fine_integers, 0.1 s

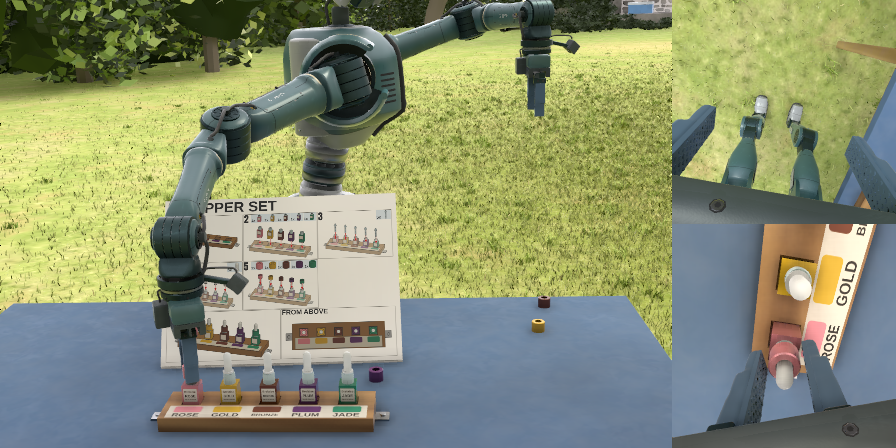R -163 -745 74, 1 0 -100, 38 -93 0, 31. L 460 62 350, 0 0 -100, 0 -100 0, 110. Base. Camera 187 -1943 612, -9 96 -25, 100 8 -4
-16268,-74498,7427,30832,6021,98,3104,46044,6193,35043,31413,13,6,11000,0,0,0

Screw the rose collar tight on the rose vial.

-16252,-74530,7433,28204,13869,85,3104,46073,6169,35046,31413,13,3,11000,-6,-1,-1
